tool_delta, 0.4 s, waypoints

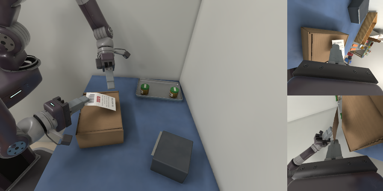R -184 360 400, 54 8 84, -11 99 -3, 0. L -103 352 490, 21 72 -66, 18 -69 -70, 0. Base. Camera 497, 5 62 78, 100 -8 0

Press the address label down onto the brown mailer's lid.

R499510500499498501499 L498503510499500501501 B500500500
